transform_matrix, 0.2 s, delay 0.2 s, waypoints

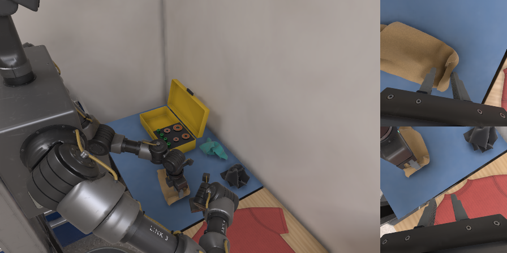R 475 -192 143, 24 35 -91, 93 -36 11, 33. L 461 -16 40, 8 -4 -100, -1 -100 4, 35. Base. Camera 88 -672 1072, 41 64 -65, 85 -52 3
right matrix: 0.290 0.926 0.242 0.475 0.864 -0.362 0.349 -0.192 0.411 0.108 -0.905 0.143; gripper: 0.033
left matrix: 0.997 -0.010 0.078 0.461 -0.007 -0.999 -0.040 -0.016 0.079 0.040 -0.996 0.040; gripper: 0.035
base: 0.000 0.000 0.000

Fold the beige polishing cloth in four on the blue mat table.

right matrix: 0.290 0.926 0.243 0.475 0.864 -0.362 0.349 -0.192 0.411 0.109 -0.905 0.144
left matrix: 0.996 -0.005 0.087 0.460 -0.002 -0.999 -0.043 0.033 0.087 0.043 -0.995 0.083
base: 0.000 0.000 -0.001
